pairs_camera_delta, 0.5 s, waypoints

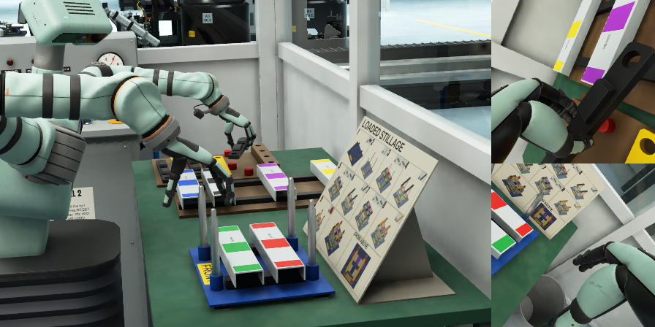R -80 60 1351, 3 97 26, 99 -7 14, 81, tips 13 -10 103, 18 89 104, 3 90 105. L -16 -51 2329, 6 90 43, -99 -1 16, 25, tips 13 -21 105, 18 -58 105, 3 -58 105. Base. Camera 648, -3 -97 -26

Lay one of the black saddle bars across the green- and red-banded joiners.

R: position x=+0 y=+0 z=+0 rotation rx=+0.1 ry=+0.0 rz=+0.0 | L: position x=+4 y=+5 z=-192 rotation rx=-0.3 ry=+17.9 rz=+5.2 grip=-14 thumb thumb_x=+1 thumb_y=-18 thumb_z=-5 index index_x=+0 index_y=+11 index_z=-2 middle middle_x=+0 middle_y=+7 middle_z=-2
